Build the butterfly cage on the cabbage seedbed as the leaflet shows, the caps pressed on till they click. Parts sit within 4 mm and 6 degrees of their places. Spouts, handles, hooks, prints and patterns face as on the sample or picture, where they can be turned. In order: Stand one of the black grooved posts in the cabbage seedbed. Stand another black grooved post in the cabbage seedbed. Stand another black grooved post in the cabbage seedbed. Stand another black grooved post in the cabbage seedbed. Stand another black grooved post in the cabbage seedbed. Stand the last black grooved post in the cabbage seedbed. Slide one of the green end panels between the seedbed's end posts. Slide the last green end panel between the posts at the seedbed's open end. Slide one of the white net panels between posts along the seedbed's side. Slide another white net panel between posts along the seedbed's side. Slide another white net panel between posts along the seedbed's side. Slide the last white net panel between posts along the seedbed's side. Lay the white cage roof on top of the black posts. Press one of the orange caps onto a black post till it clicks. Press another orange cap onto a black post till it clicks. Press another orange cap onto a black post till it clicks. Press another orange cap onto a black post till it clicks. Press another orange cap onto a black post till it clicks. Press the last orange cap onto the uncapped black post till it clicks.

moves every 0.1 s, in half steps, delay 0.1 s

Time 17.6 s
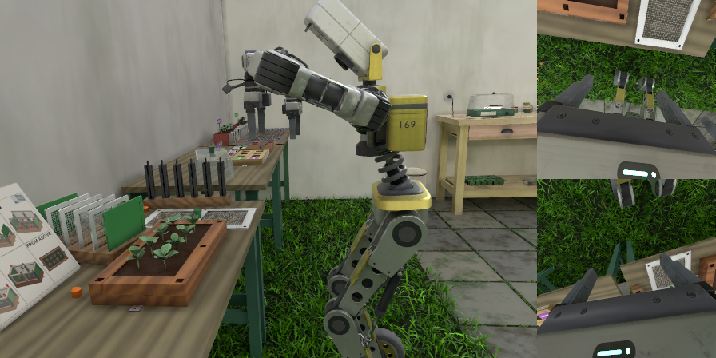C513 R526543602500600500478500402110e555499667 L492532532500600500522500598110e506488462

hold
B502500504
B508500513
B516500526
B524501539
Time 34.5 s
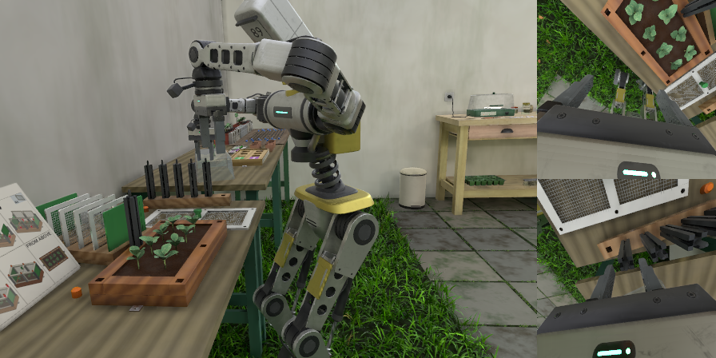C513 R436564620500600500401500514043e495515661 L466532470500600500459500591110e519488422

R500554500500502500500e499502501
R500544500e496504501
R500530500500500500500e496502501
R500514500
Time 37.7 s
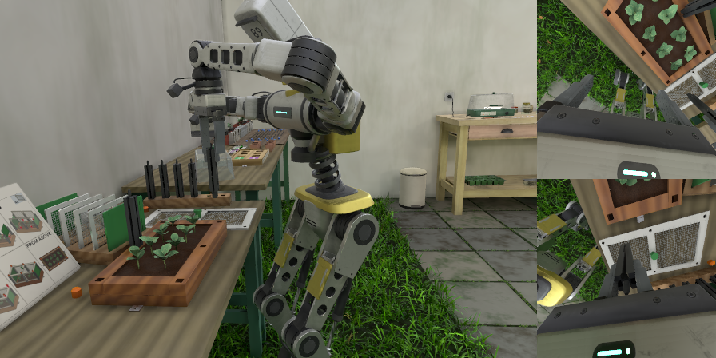C513 R454553546500600500401500512026e435508618 L466532470500600500459500591110e519488422

R521530414499500499500
R515542431
R508544459
R503534483
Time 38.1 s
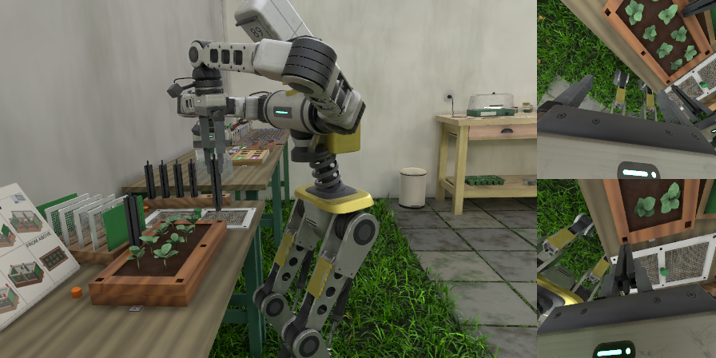C513 R458560529500600500401500512026e429508597 L466532470500600500459500591110e519488422

R502520496
R500508500
hold
hold
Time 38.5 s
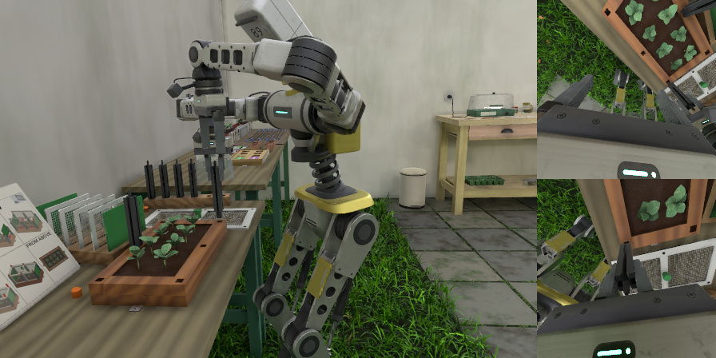C513 R458564528500600500401500512026e428511594 L466532470500600500459500591110e519488422

R500500500
hold
hold
R500508500500498500500
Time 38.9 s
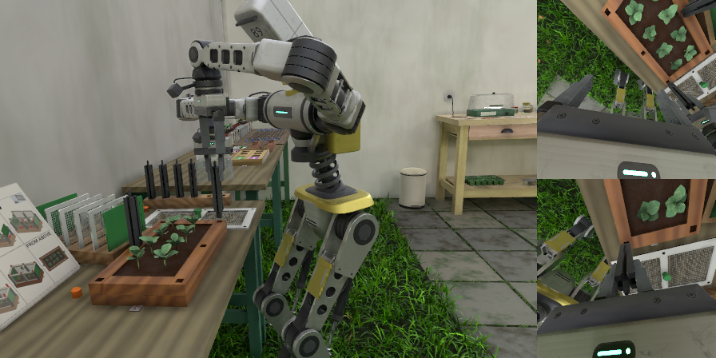C513 R458564528500600500401500512026e428511594 L466532470500600500459500591110e519488422

R499516499501498501500
R500518500
R500518500
R500522500
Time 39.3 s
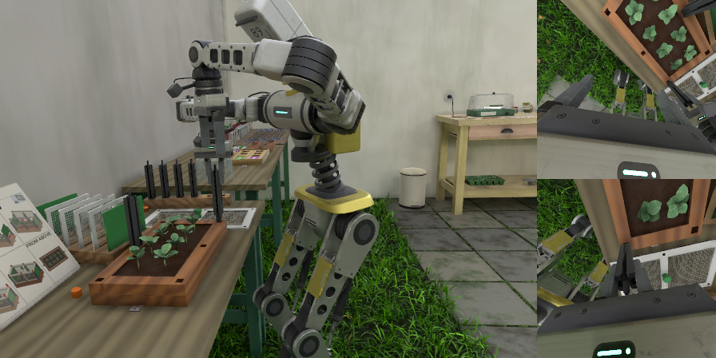C513 R458567528500600501401500511026e428512594 L466532470500600500459500591110e519488422

R500526500
R500532500
R500538500
R499536501
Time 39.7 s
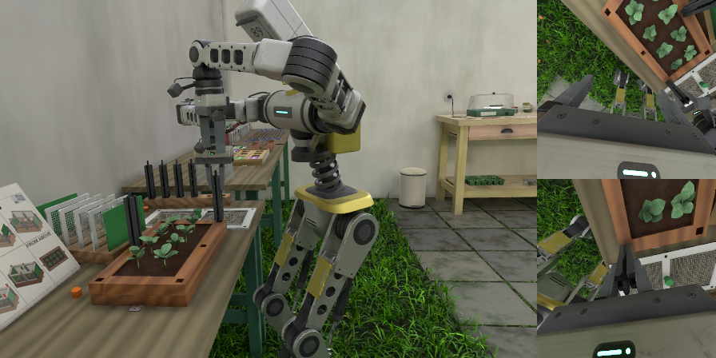C513 R458572528500600500401500511026e428515593 L466532470500600500459500591110e519488422

R499532501
R499530501
hold
hold
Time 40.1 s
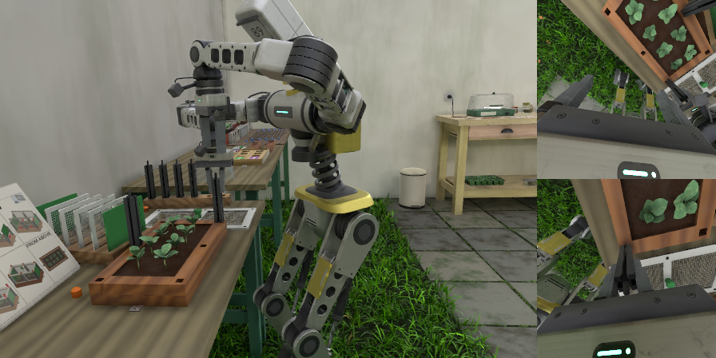C513 R458574528500600500401500511026e428517594 L467531470500600500459500591110e519488422

hold
R500514503
R500504503501500501517
R500502503
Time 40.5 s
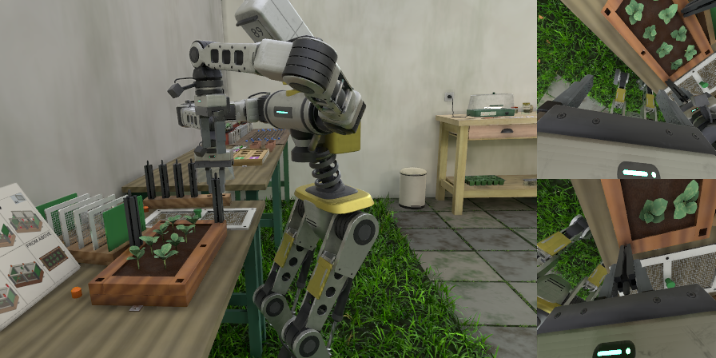C513 R458574528500600500401500511026e428517594 L466532470500600500459500591110e520488422

R500500500
hold
hold
hold
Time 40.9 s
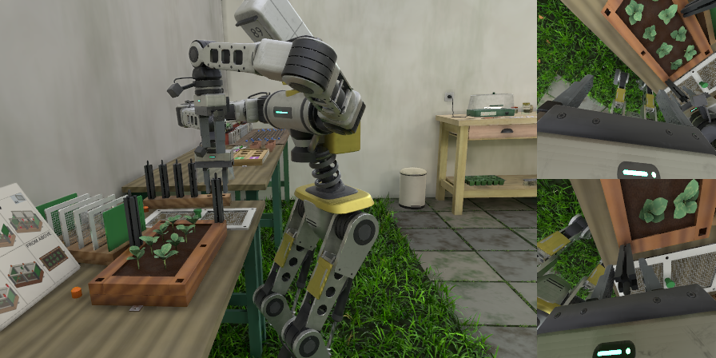C513 R458574528499600500401499511043e428517594 L466531470500600500459500591110e520488422

R500484500 L506504492500496500500
R500470500 L515506478500492500500
R500454500 L527510456500486500500
R500446500 L536514439500482500500
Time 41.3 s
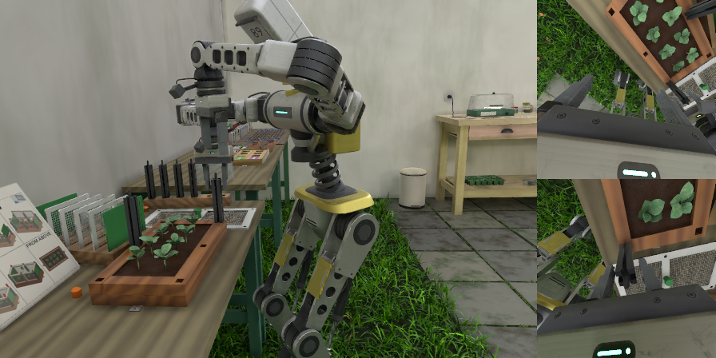C513 R458570528499600500401499511043e428515594 L468532467500600500455500589110e522489421

R500442500 L543516426500476500500
R498440504 L548516419500474500500
R492436521e505462528 L551518417500474500500
R482434545501498499500 L551520417499474499500
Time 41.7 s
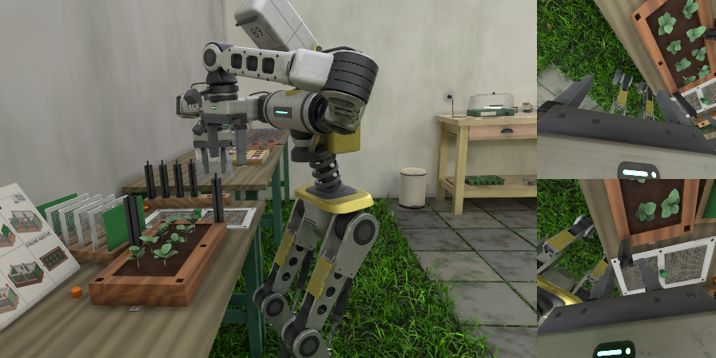C513 R458557529499600500401499511043e428509594 L478536451500600500440499580110e536495415

R472452573501496499500 L552518418499472499500
R463474592500496500500 L549518418499472499500
R459494602500496500500 L546516424500474500500
R460504604500496500500 L542516433500478500500
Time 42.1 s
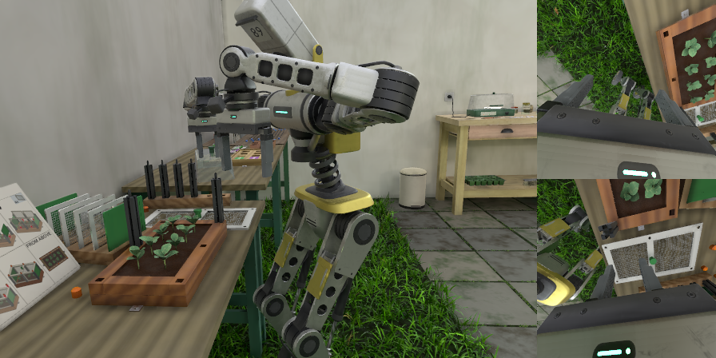C513 R451548545499600500400500509043e432505611 L488540433500600500425500567110e553503412

R460508604501496499500 L530512450499484499500
R459508602500496500500 L519506468499490499500
R457508603501494501500 L508502485
R459508605
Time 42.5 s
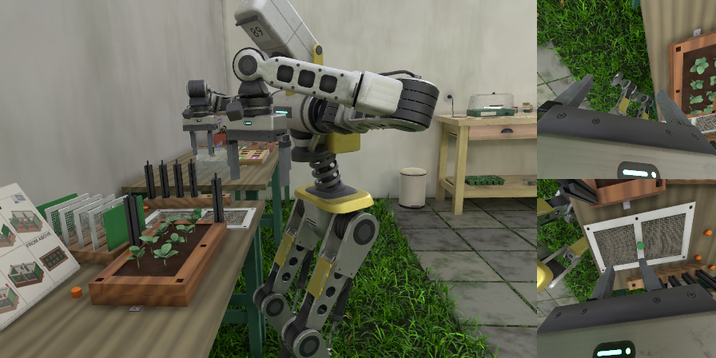C513 R442550567500600499400500506043e445510635 L494542424500600500419500558110e562507413

R459508605503496500500
R459508605501496499500
R459508602500494500500
R459508602
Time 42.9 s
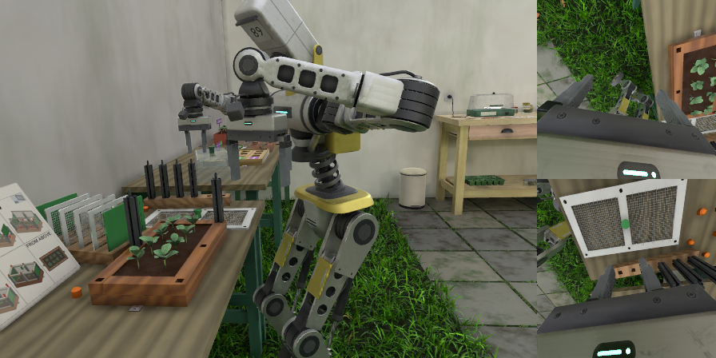C513 R433551589500600500400500503043e463513651 L494542423500600500419500558110e563507413

R460510601501496501500
R462512597501494501500e547506521
R463518589e538510514 Le500498500
R468524580500496500500 L500500500
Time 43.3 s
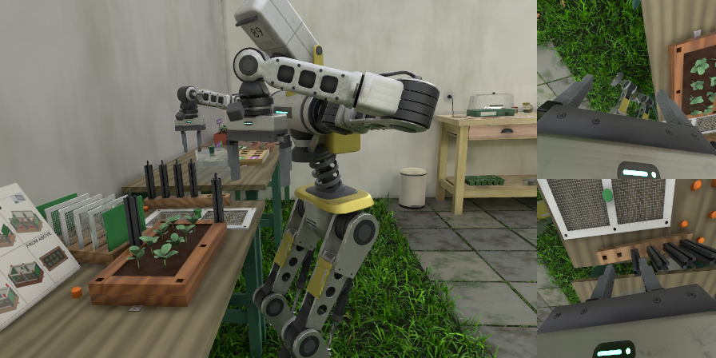C513 R425554610500600500400500499043e477513657 L494542424500600500419500558110e562507413

R479526553
R491524528
R495514510
R498508504
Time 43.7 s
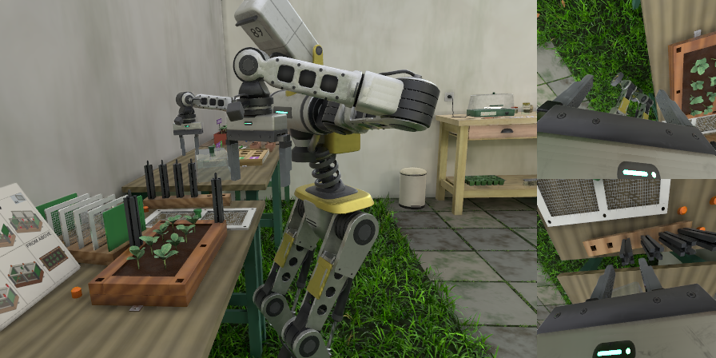C513 R421559620500600499400500498043e481514659 L494542424500600500419500559110e563507413

hold
hold
hold
R499510499
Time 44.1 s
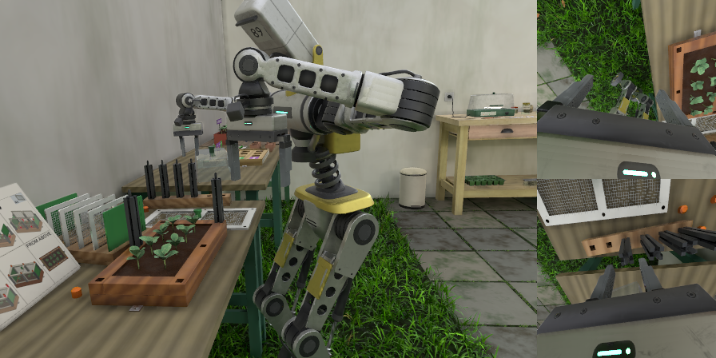C513 R421559621500600500400500498043e481514659 L494542424500600500419500558110e563507413

R499522499503500500500
R500540500
R500552500
R500558500
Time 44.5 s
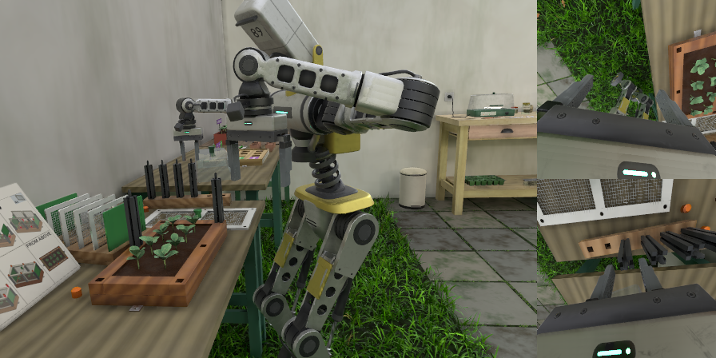C513 R421566620500600501400500498043e481514659 L494542423500600500419500558110e563507413

R500556500
R500544500
R500530500
R500514500
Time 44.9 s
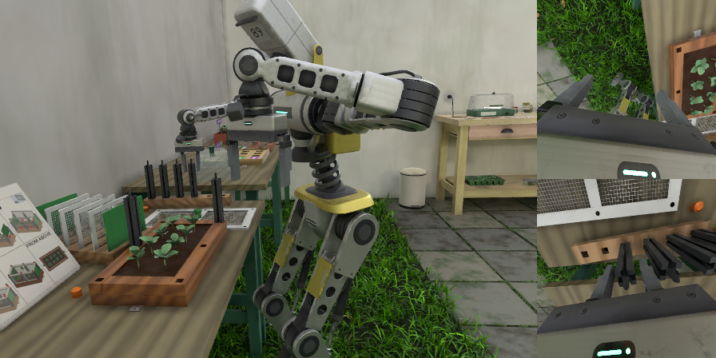C513 R421576620500600501400500498043e481514659 L494542424500600500419500558110e563507413

R500504500
hold
R500500500500500500460
R500500500500500500460
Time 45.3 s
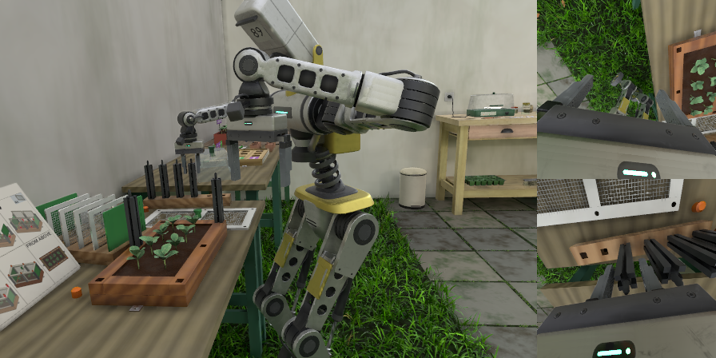C513 R421577620500600501400500498041e481514659 L494542424500600500419500558110e563507413

R500500500500500500474
hold
hold
hold
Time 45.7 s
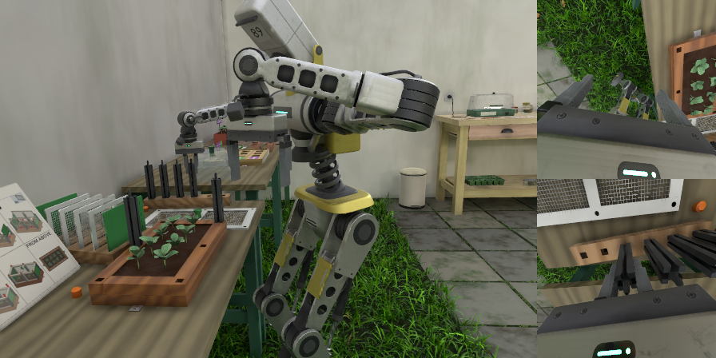C513 R421577620500600501400500498026e481514659 L494542424500600500419500558110e563507413

R500486500
R500470500
R500454500
R500444497
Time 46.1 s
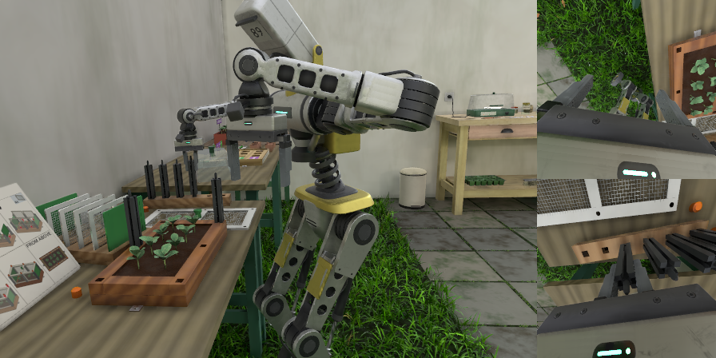C513 R421573620500600501400500498026e481514659 L494542424500600500419500558110e563507413

R503432486
R507428469
R512436442500502500500
R517452416
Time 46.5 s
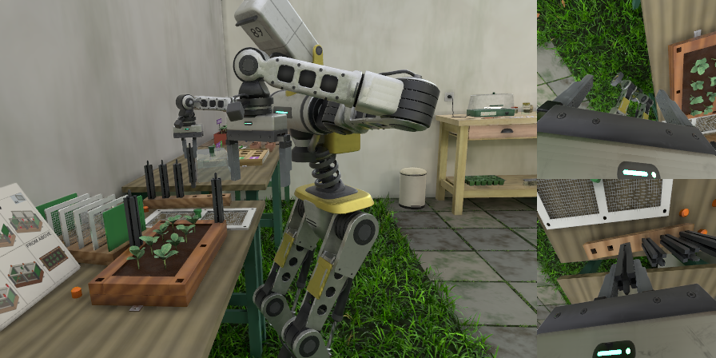C513 R422559616500600501400500498026e480513658 L494542424500600500419500558110e563507413

R523470399500504500500
R524482395
R524488392499502499500
R524490392499502499500e422492452 Le501500501
